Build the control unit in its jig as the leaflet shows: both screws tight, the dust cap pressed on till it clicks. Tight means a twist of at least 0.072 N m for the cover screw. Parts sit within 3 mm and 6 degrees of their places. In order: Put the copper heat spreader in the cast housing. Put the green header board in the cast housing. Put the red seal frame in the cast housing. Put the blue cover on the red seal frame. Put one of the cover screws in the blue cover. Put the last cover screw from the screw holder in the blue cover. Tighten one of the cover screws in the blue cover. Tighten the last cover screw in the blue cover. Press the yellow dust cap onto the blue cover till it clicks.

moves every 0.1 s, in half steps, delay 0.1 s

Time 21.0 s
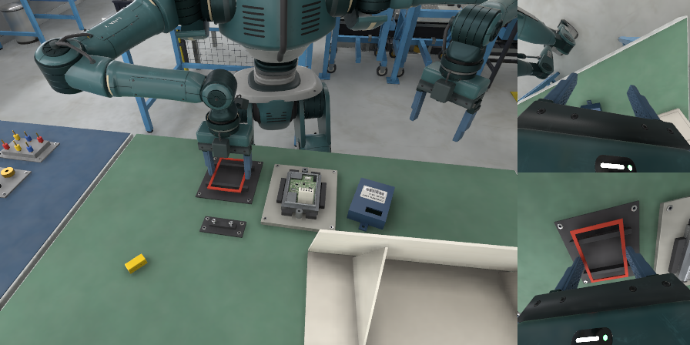C543 R479633392500600500598500481076e405569402 L593610400500600500562500422091e643557455

R512452497
R535446487e530470473
R558450476
R573458469
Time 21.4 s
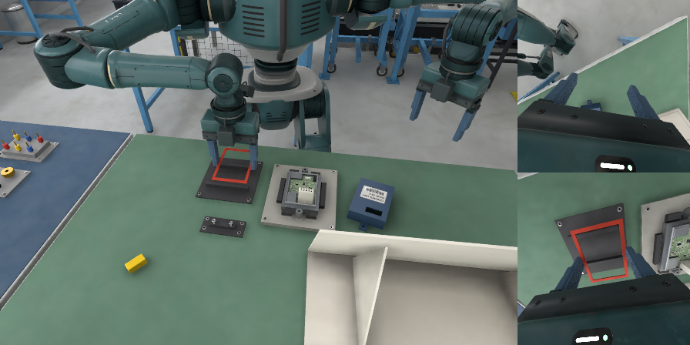C543 R484624390500600500598500481076e408565400 L593610400500600500562500422091e643557455

R583466466500502500500
R585472466
R585474466
R583488466500500498500
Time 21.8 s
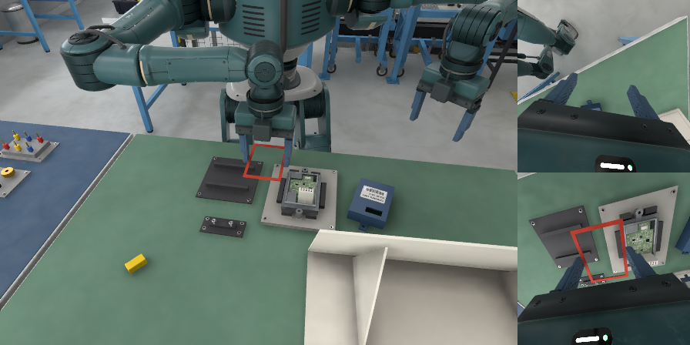C543 R502617383499600500598501481076e426561390 L593610400500600500562500422091e643557455

R579502468
R560518474
R538526482
R519518492
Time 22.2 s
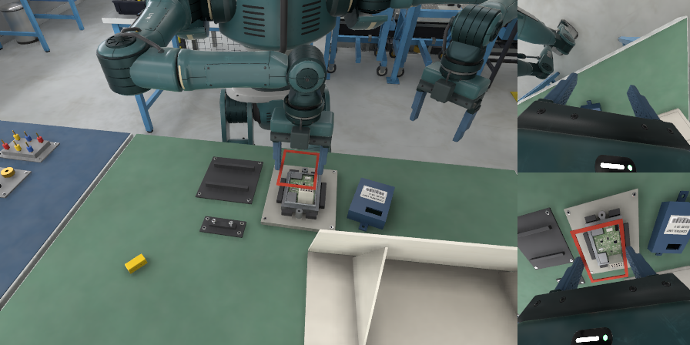C543 R518618377500600500598500480076e442561386 L593610400500600500562500422091e643557455

hold
hold
hold
hold
R500514498
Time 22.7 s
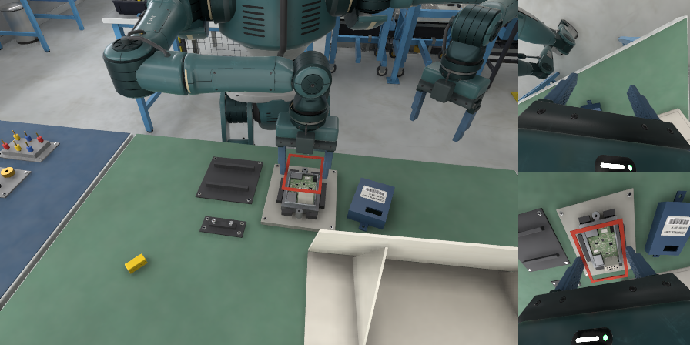C543 R519619377500600500598500481076e445563386 L593610400500600500562500422091e643557455

R498528498
R498536500
R500538500
R500534500
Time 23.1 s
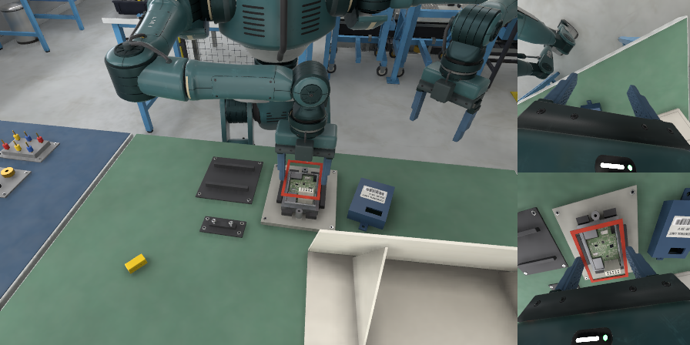C543 R519625377500600500598500481076e445565386 L593610400500600500562500422091e643557455

R500526502
R500520500
R500516500
R500510500
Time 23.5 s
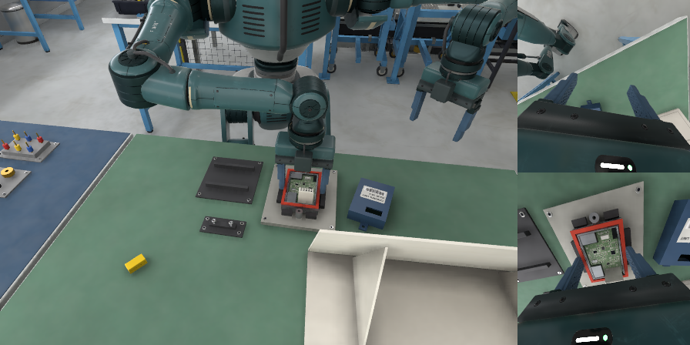C543 R519631377500600500598500481076e445568386 L593610400500600500562500422091e643557455

hold
hold
R500502500500500500514
R500500500500500500512
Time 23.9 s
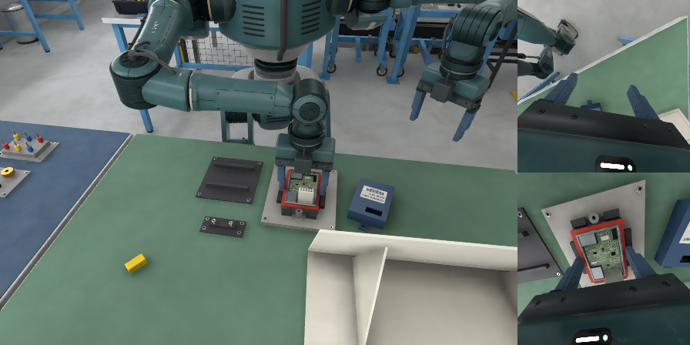C543 R519632377500600500598500481080e445569386 L593610400500600500562500422091e643557455

hold
hold
hold
hold
R498472500 L483506486500494500500
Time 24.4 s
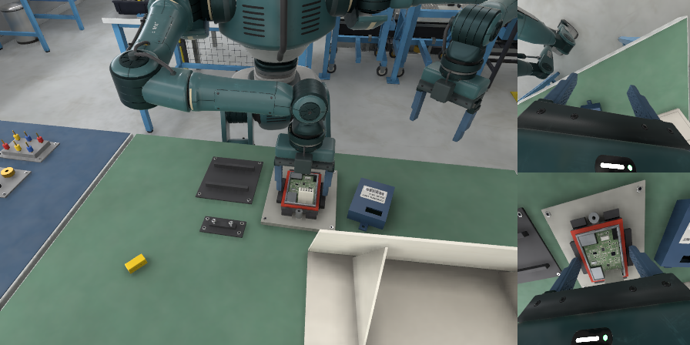C543 R519632377500600500598500481088e445569386 L593610400500600500562500422091e643557455

R492444501 L463512471500488500500
R466434505 L448516459500484500500
R439440512500498500460 L437518450500480500500
R415458514500498500460 L430518446500478500500
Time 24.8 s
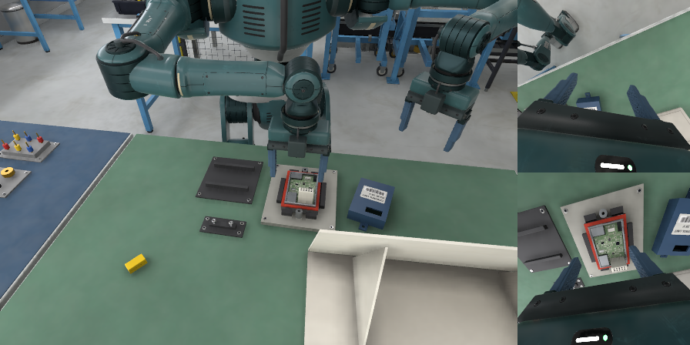C543 R514620377500600500598500481086e441564386 L584613392500600500570500428091e641557445

R401480518500500500460 L428520445500478500500
R397492520502500500460 L428520443498478500500
R395494518502500502460 L430520445498478500500
R395494518 L432522446500478500500
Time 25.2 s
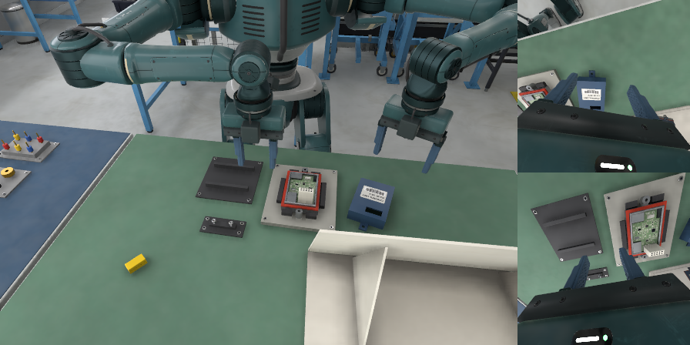C543 R492615381501600500598499481050e421561392 L568617380500600500581500442091e631560425

R395492518e408490563 L437524450500480500500
R395492518500498500500e411486573 L452524462498484500500
R395494520 L468524477498490500500e471504475
R397494520 L485514487
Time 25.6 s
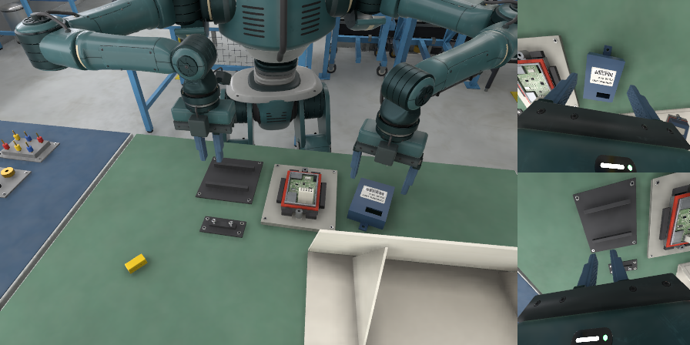C543 R466614385501600499598499482023e395558411 L556623370500600501589500454091e618563411

R397492518
R397492518
R403494517
R419496516
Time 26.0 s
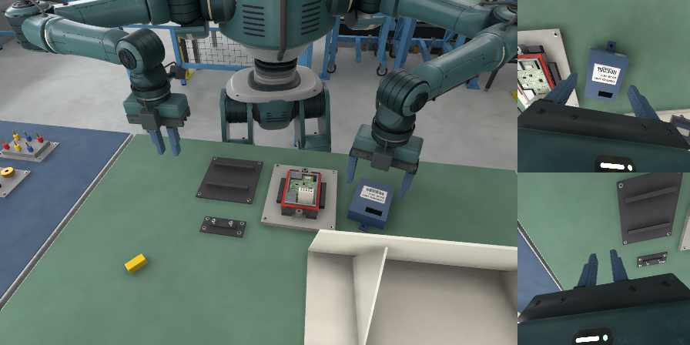C543 R446612388501600500598499482023e384558427 L555623369500600500589500454091e617562410

R441496512 L500500500500498500500
R470498505
R492500501
hold
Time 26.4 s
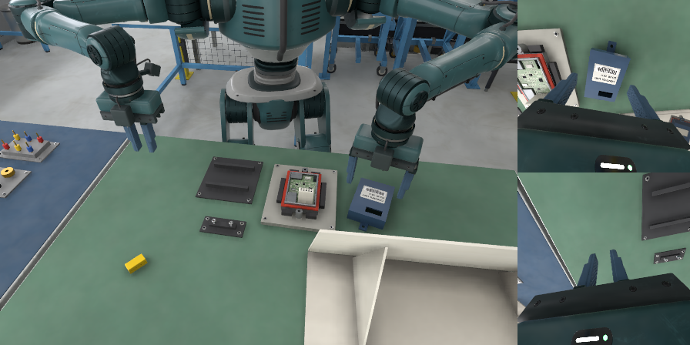C543 R436611390500600500598500482023e379557440 L555623369500600500589500455091e617562410

R500500500
L500502500
L500516496
L501528492
L501534494
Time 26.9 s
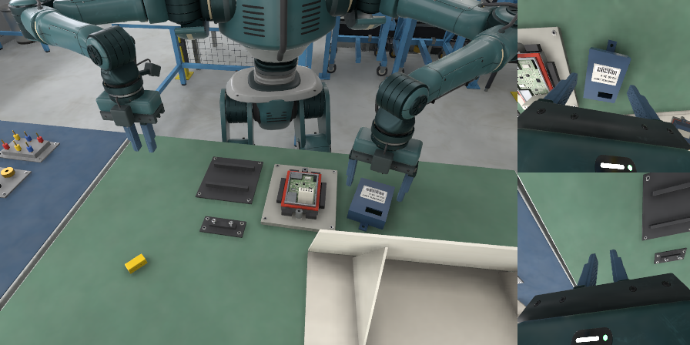C543 R436611390500600500598500482023e379557440 L555627368500600500589500455091e617564410

L500532498500498500500
L500530500
L500526500500500500471
L500516500
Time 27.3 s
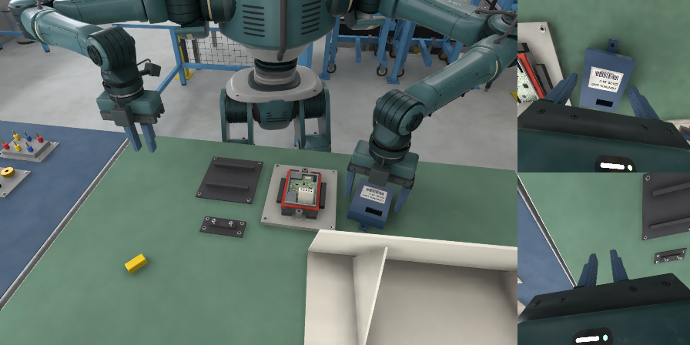C543 R436611390500600500598500482023e379557440 L555633368500600500590500456091e616566410

L500508500
hold
hold
hold
